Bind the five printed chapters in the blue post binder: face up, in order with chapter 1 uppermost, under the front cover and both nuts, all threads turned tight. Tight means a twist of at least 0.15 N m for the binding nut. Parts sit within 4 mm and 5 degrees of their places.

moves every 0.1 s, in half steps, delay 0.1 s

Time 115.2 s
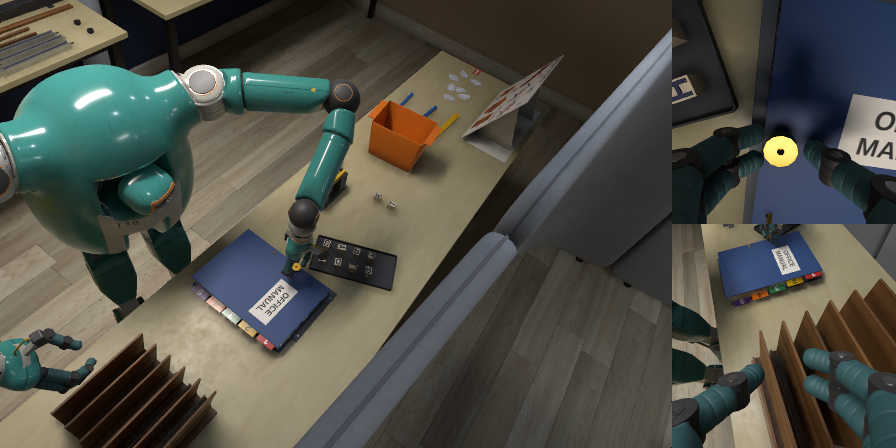C552 R416720332552573545562503422029t500476645i512523646m488523646e328717334 L513775423500600500460500408030t500524645i512477647m488477647e530677484

L503500499500388500500t500496500i500505500m500506500
L503498499500430500500t500494500i500505500m500506500
L500498500500474500500t500494500i500501500m500506500
Lt500495500i500499500m500501500
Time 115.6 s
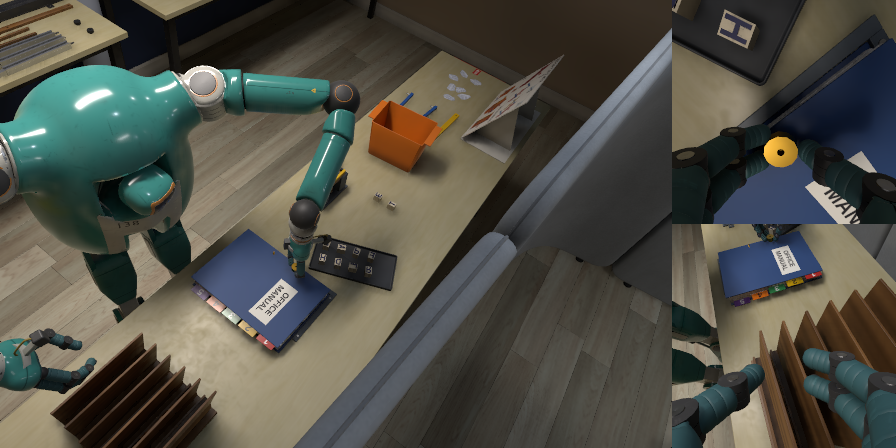C552 R416720332552573545563503422029t500476645i512523646m488523646e328717334 L514775423500600500523500403019t500519646i512482647m488482647e530678485

Lt500496498i500504499m500506498
L500500500500510500500t500488494i500512496m500512495
L500500500500550500500t500481490i500518493m500518492
L500500500500594500500t500480490i500517493m500518492e500492496
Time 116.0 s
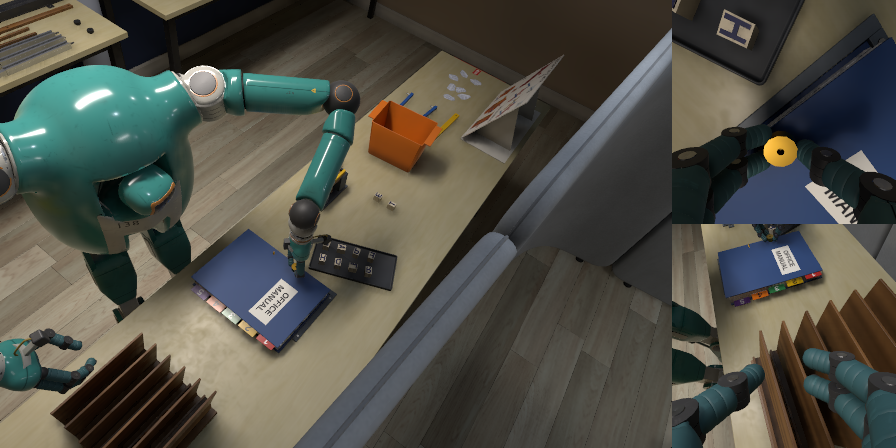C552 R416720332552573545563503422029t500476645i512523646m488523646e328717334 L513775423500600500517500401017t500517645i512483647m488483647e530678485

L500500500500616500500t500480491m500518493
L500498500500620500500i500516494
L498498499500620500500e500490496
L498498499498620499500
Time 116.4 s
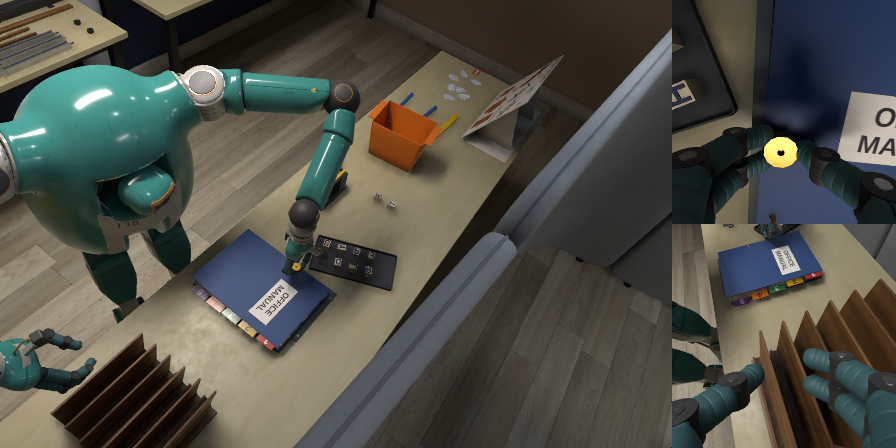C552 R416720332552573545563503422029t500476645i512523646m488523646e328717334 L513775423499600501437500422016t500517645i512484646m488484647e530677484

L499498502498620499500
L499498502500618500500e500492496
L499498502501620498500
L499498502501620498500
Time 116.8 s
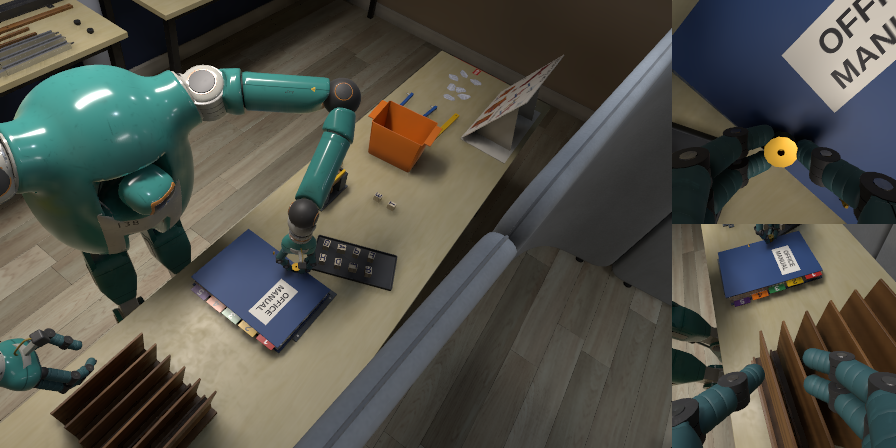C552 R416720332552573545562503422029t500476645i512523646m488523646e328717334 L513775423500600500400500500016t500517645i512484646m488484647e530676484

L499498502500620500500e499490497
L499498502500620500500
L502498501500620500500
L502498501500620500500t500485494i500512496m500514495
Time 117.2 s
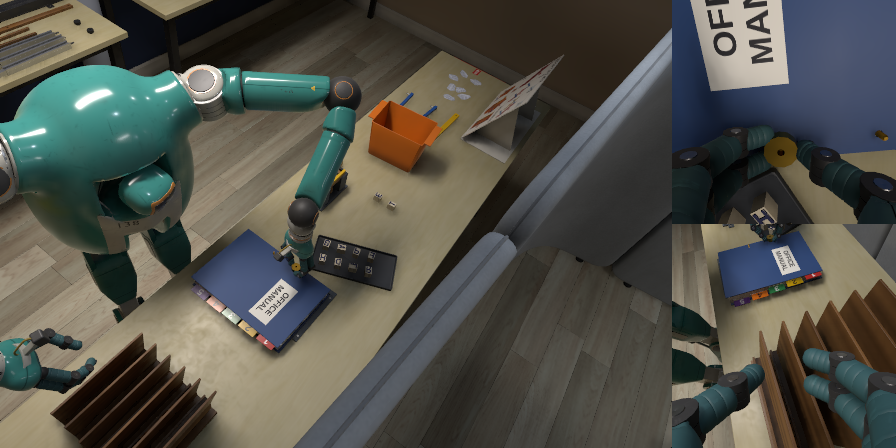C552 R416719332552573545563503422029t500476645i512523646m488523646e328717334 L513775424500600500438500578016t500517645i512484646m488484647e530674483

L502498501500620500500t500495498i500504499m500505499e500490496
L502498501501604498500t500501500i500499500m500499500
L500500500501522498500t500502500i500498500m500498500
L497500501500430500500t500503500i500497500m500497500
